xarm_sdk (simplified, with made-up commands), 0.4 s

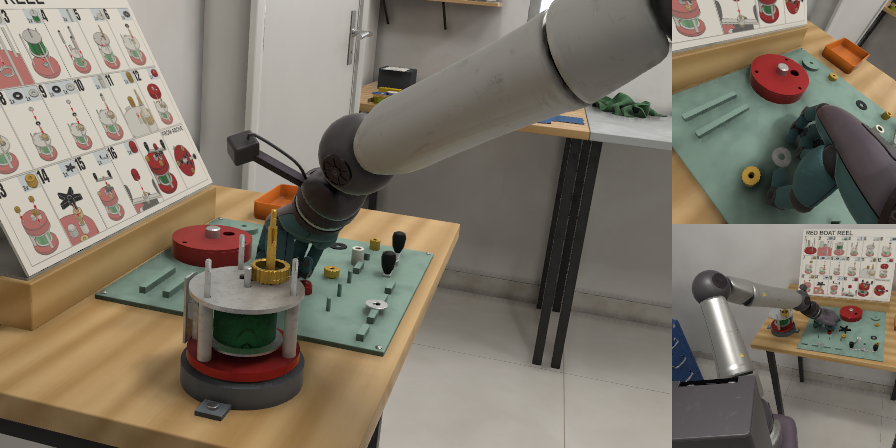R 585 -260 -3, 31 3 -95, 7 -100 0, 21, tips 17 22 107, 17 72 108, 6 43 74, -10 41 65, -22 39 59. Base. Camera 588 554 339, -10 -95 -29, -99 8 8
arm.set_servo_cartesian([585.3, -259.9, -3.1, -179.7, -18.1, 4.2])
arm.set_gripper_position(186)
arm.move_thumb(16.9, 21.7, 106.6)
arm.move_index(17.2, 72.2, 108.2)
arm.move_middle(6.4, 43.4, 73.8)
arm.move_ring(-9.5, 40.5, 65.4)
arm.move_little(-21.6, 39.1, 59.4)
base.move(0.0, 0.0, 0.0)

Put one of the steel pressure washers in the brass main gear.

arm.set_servo_cartesian([585.3, -259.8, -3.5, -179.7, -18.1, 4.1])
arm.set_gripper_position(116)
arm.move_thumb(16.9, 26.7, 106.6)
arm.move_index(17.7, 64.0, 108.2)
arm.move_middle(6.4, 43.4, 73.9)
arm.move_ring(-9.6, 40.4, 65.0)
arm.move_little(-21.5, 39.1, 59.5)
base.move(0.0, 0.1, 0.0)
